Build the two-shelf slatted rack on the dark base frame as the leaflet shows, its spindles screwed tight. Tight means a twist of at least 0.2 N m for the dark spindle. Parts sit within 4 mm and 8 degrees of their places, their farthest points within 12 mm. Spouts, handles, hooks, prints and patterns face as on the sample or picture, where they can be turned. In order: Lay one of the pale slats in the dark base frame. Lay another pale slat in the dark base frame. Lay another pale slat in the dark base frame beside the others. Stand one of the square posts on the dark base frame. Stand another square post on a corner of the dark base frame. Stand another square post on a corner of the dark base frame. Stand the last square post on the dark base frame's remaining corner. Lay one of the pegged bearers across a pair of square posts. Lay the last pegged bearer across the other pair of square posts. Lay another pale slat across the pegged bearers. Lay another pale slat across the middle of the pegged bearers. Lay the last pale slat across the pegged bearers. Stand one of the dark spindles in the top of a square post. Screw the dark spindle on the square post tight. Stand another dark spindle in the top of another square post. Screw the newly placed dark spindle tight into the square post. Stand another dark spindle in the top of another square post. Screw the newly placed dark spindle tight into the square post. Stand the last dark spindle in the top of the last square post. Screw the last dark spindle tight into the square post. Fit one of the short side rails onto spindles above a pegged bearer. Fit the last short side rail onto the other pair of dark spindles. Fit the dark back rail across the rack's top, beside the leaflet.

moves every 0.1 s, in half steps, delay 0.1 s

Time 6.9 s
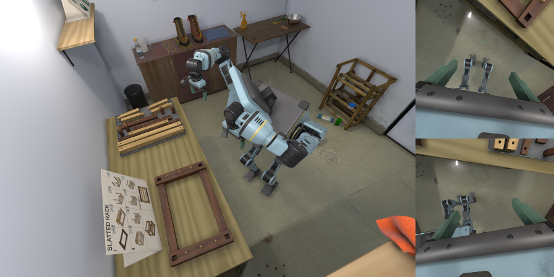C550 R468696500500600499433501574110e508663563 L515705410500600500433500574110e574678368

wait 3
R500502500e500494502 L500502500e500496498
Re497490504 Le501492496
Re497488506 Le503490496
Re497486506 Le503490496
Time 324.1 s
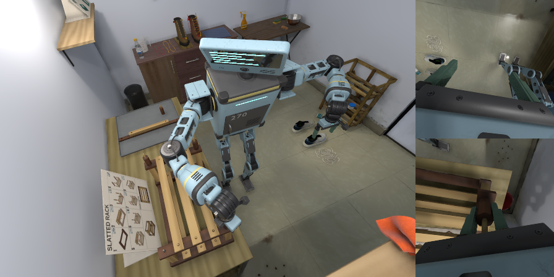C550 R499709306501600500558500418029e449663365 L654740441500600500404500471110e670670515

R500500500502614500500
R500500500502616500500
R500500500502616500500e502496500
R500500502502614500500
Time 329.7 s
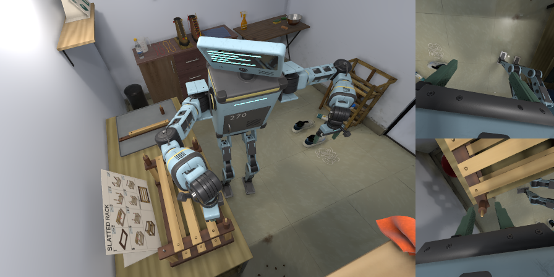C550 R484681310501600500484500599042e447649371 L652740427500600500402500481110e675670501

B508505441
B509505435
B509505431
B510506427
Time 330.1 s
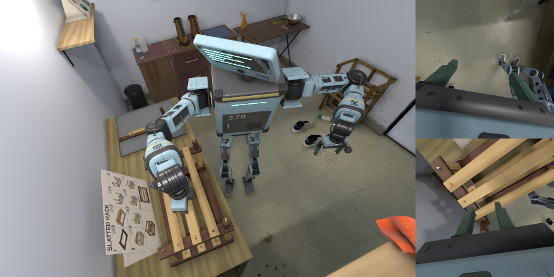C550 R455681319501600500505500600042e430649389 L643740399500600500400500502110e682670464

B510506423
B511507420
B511507419
B511507418
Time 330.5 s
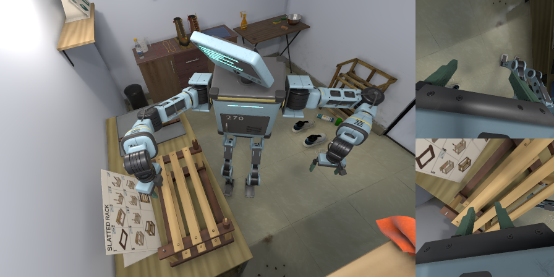C550 R425681338501600500529500596042e417649411 L627740370500600500403500526110e680670425

B511506418
B511506419
B511506421
B510506423
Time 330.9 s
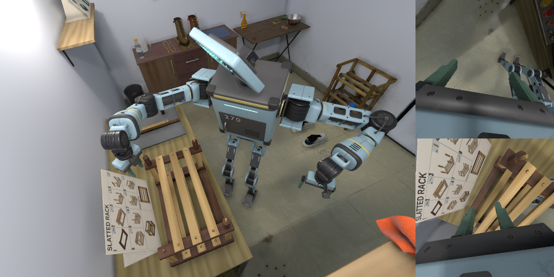C550 R399681364501600499551500586042e410649437 L603740346500600500413500549110e668670386

B509506427
B509506433
B508506438
B507505443
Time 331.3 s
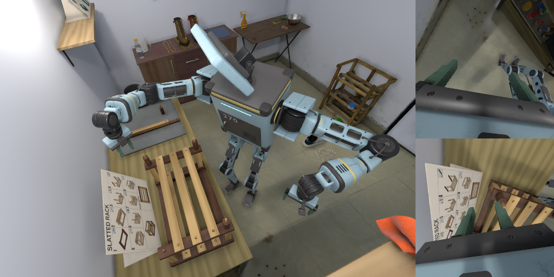C550 R385681388501600499566500575042e409649455 L582740332500600500423500564110e655670362

B507504450
B506503458
B505503466
B503502474
